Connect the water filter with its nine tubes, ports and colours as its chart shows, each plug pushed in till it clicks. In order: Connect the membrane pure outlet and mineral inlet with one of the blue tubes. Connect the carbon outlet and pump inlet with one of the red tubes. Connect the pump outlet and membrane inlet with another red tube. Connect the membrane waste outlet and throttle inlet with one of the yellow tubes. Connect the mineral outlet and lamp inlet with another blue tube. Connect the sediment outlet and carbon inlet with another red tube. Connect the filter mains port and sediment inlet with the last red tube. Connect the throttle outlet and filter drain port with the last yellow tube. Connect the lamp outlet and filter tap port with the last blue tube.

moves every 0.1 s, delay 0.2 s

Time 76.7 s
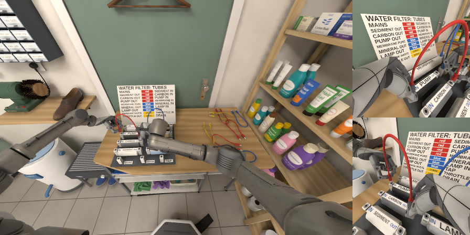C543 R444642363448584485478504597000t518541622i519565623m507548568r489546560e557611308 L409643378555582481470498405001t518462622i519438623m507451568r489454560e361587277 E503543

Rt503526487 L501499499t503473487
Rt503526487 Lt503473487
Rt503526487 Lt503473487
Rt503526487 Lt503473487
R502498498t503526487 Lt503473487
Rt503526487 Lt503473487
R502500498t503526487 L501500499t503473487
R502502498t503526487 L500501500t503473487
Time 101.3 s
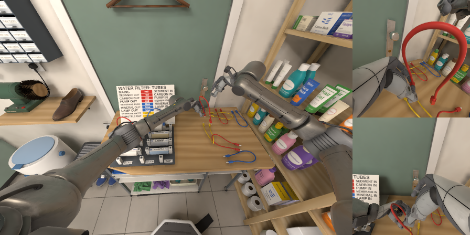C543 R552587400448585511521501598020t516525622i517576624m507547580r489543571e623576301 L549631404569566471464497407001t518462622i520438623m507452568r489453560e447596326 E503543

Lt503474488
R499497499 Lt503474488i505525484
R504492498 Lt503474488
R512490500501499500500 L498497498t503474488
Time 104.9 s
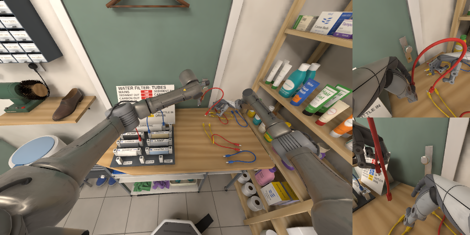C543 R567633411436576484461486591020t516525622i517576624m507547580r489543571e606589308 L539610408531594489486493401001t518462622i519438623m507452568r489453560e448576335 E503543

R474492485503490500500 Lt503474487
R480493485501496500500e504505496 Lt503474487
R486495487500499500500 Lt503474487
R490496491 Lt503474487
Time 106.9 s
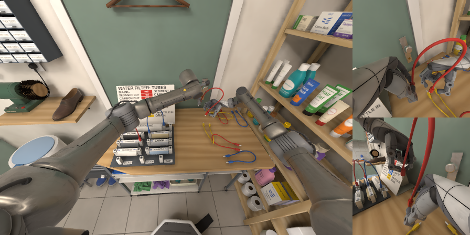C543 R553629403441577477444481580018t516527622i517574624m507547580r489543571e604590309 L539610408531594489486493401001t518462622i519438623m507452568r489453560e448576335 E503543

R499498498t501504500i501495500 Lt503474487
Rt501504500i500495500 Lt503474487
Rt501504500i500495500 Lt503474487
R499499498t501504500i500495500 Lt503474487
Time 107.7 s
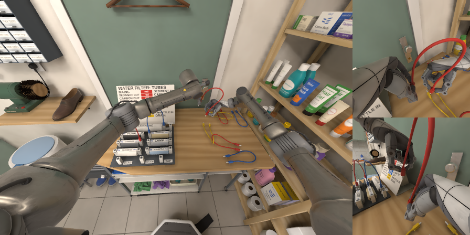C543 R554629403441577477444481580003t517536622i519563625m507547580r489543571e604590308 L539610408531594489486493401001t518462622i519438623m507452568r489453560e448576335 E503543

Rt503526487i505475482m500500496 Lt503474487
Rt503526488i504477484r500500497 Lt503474487
Rt503526488i502475484m500500497r500500497 Lt503474487
Rt503526488m500500497r500500497 Lt503474487
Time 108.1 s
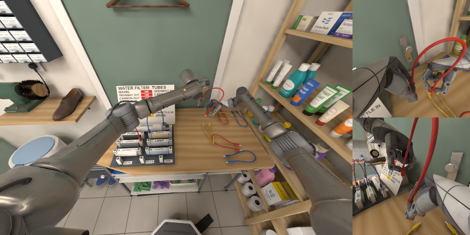C543 R554629403441577477444481580000t518538621i521561623m507547576r489543568e604590308 L539610408531594489486493401001t518462622i519438623m507452568r489453560e448576335 E503543

Rt503527488i505476484m500500497r500501497 Lt503474487
Rt503527488m500500497r500501497 Lt503474487
Rt503526488m500500497r500501497 Lt503474487
R495492497t503526488i505475484m500500497r500501497 L492497498t503474487
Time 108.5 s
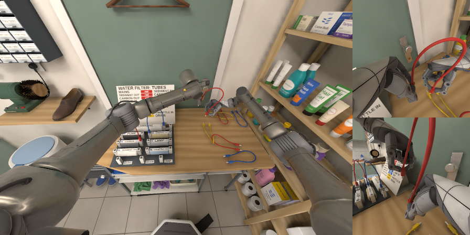C543 R554629403441577477444481580000t518538622i520561623m507547573r489544564e604590308 L539610408531594489486493401001t518462622i519438623m507452568r489453560e448576335 E503543

R487480496500500499500t503526488m500501497 L479492497500500499500t502474487
R477465494500500497500t503526488r500501498 L463486495500500497500t502474487
R467451492499500496500t503527488r500502499 L447481493500500496500t502474487e450502497
R461443490499501496500t503527488m500501499 L436481491500500496500t502474487e442502493
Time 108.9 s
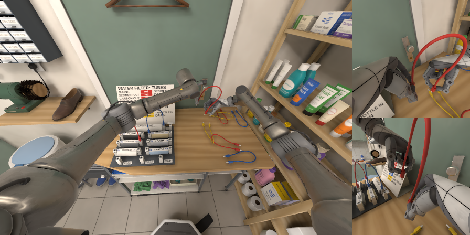C543 R550624403441578477444481580001t518537622i519561624m507548569r489545561e605590308 L533608407532594489486493401001t518462622i519438623m507452568r489453560e443576334 E503543

R457443489499501496500t503527487 L432484491500500496500t502474487e440502488
R453450488499501496500t503526487 L432489492500500496500t502474487
R446459488499501496500t503526487 L433493492499500496500t502474487
R439470486499500496500t503526487 L432497492499500496500t502474487
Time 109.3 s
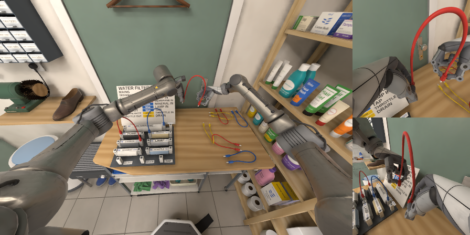C543 R535602399446581476443486581001t518538622i519561624m507549567r489547560e609583310 L508601405538592491486496401001t518462622i519438623m507452568r489453560e420578332 E503543

R434481484499500496500t503526487 L431499492500500496500t502474487
R432491484499501496500t503526487e468494518 L431499492500500496500t502474487
R432496483499501496500t503526487e464495518 L432499492499500496500t502474487
R433498483499501497500t503526487e459497517 L432499492499500496500t502474487e456492469
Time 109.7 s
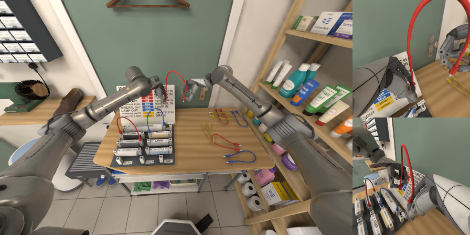C543 R509591394452584475443492582001t518538622i519561624m507549567r489547560e601578317 L480600402543590491486497401001t518462622i519438623m507452568r489453560e397580321 E503543

R433499483500501497500t503526487 L433499491500500496500t502474487e459489468
R432499483500501496500t503526487 L433499491500500496500t502474487e464490468
R432499483500501496500t503526487 L433499491500500496500t502474487
R434503484500501496500t503526487 L434500492500500496500t502474487
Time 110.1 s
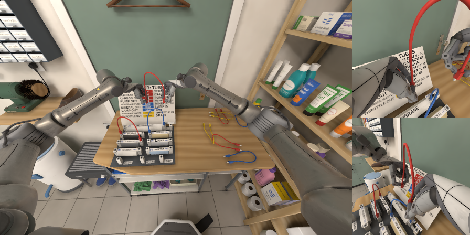C543 R480591387456586474444496583001t518538622i519561624m507549567r489547560e585576324 L452600399548587491486497401001t518462622i519438623m507452568r489453560e377577307 E503543

R438511485500501497500t503526487 L435503492500500496500t502474487
R447525486500501497500t503526487 L440511492500500496500t502474487
R461542489500501498500t503526487 L447524493500500497500t502474487
R477555493500501499500t503526487 L460539495500500498500t502474487
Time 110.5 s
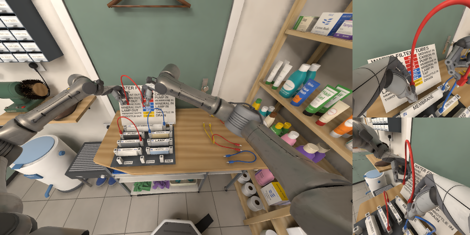C543 R453595381461588474445501583001t518538622i519561624m507549567r489547560e564573328 L424601396554584491486499401001t518462622i519438623m507452568r489453560e365573293 E503543

R490562497t503526487 L478552497t502474487
R498563499t503526487e491529487 L492557498t502474487
R501561499t503526487 L498556498t502474487
R503552499t503526487 L500547498t502474487
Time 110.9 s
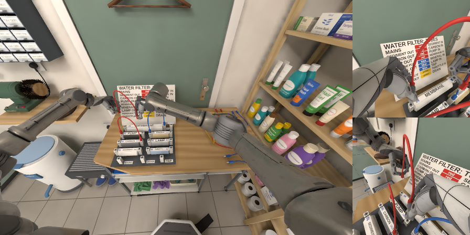C543 R443618379463589473445502584001t518538622i519561624m507549567r489547560e552583325 L410620395556582491486499401001t518462622i519438623m507452568r489453560e363579286 E503543

R502542498t503526487 L500537498t502474487
R502531499t503527487i506474483 L501526498t502474487
R503523499t503527487 L501517499t502474487
R504514500t503527487 L502509500t502474487
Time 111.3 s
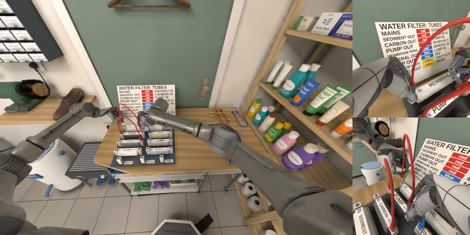C543 R443637379463589474445502584002t518538622i519561624m507549566r489547560e549592320 L409639394556582491486499401001t518462622i519438623m507452568r489453560e367589286 E503543

R505508500t503527487 L501503500t502474487
Rt503527487 L501500499t502474487
Rt503527487 Lt502474487
Rt503527487 Lt502474487
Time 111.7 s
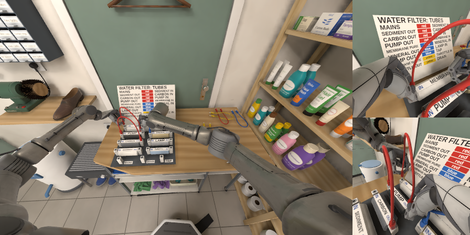C543 R443642379463589474446502584001t518538622i519561624m507549566r489547560e548595318 L409643395556582491486499401001t518462622i519438623m507452568r489453560e368591286 E503543

Rt503527487 Lt502474487
Rt503527487 Lt502474487
Rt503527487 L503498499t502474487
Rt503527487 L504498499t502474487
Rt503527487 L503498499t502474487
Rt503527487 Lt502474487
